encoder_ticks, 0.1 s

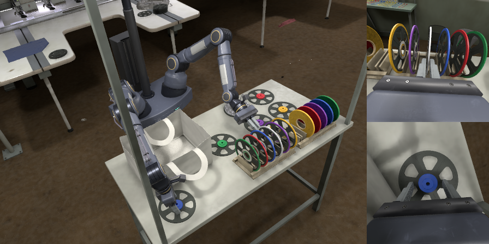R joints 18 65 -7 39 2 66 -83, 662 -372 -3, 12 21 -97, 87 -49 0, 75. L joints 6 51 9 97 3 -34 -31, 695 148 95, 91 -15 -38, -16 -99 0, 9. Torso joints 521. Base. Camera 1311 -748 1051, -62 46 -63, 66 74 -11
2250,2792,1967,2495,2071,2800,1109,75,2122,2633,2154,3152,2082,1656,1691,9,521,0,0,2048

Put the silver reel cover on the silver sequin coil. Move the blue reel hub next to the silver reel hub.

2250,2795,1967,2493,2071,2799,1109,49,2121,2631,2154,3153,2083,1657,1691,0,521,0,0,2048
